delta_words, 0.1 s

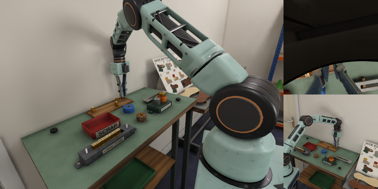R -126 293 792, 0 100 0, 62 0 79, 12. Base. Camera 343, -2 36 93, 100 5 0

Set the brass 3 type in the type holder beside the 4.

R right 3 up 29 near 18 ccw 5 close 12 B500500500
